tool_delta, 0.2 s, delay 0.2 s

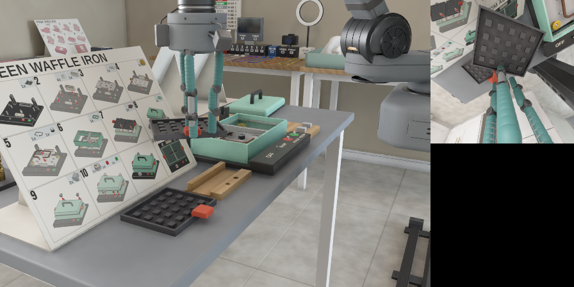R -30 211 758, 0 100 -1, 31 1 95, 35. Base. Camera 355, 0 31 95, 100 0 0

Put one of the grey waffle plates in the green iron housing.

R504575499499500534487 B500500500
